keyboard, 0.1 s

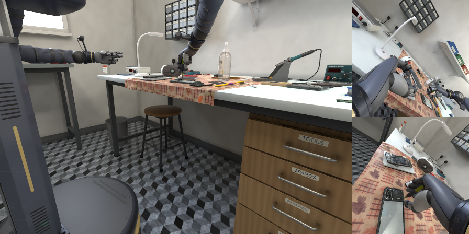R 37 39 974, -9 98 15, -42 -17 89, 23, tips 14 28 124, 24 65 125, 7 66 125, -10 40 66, -21 39 59. L -338 -49 1103, 95 0 -33, -33 0 -95, 35, tips 15 -22 124, 24 -72 125, 6 -72 125, -10 -40 66, -22 -39 59. Base. Camera 856, 0 29 96, 100 0 0

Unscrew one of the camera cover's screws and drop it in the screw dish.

R> a1 e4 L> x1
